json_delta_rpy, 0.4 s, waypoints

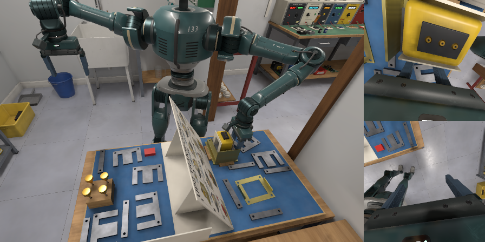R 392 -343 346, -1 0 -100, 36 -93 -1, 104. L 316 325 57, 0 0 -100, -91 -41 0, 47. Base. Camera 935 188 693, -74 -14 -66, -22 98 4

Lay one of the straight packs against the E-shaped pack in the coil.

{"right": {"position": {"x": 47.4, "y": 110.5, "z": -97.2}, "grip": 0.46}, "left": {"position": {"x": 53.1, "y": 6.6, "z": 98.3}, "rotation": {"roll": 0.3, "pitch": -0.4, "yaw": 22.1}, "grip": 0.26}, "base": {"forward": -0.1, "left": -0.1, "turn_left": 0.0}}
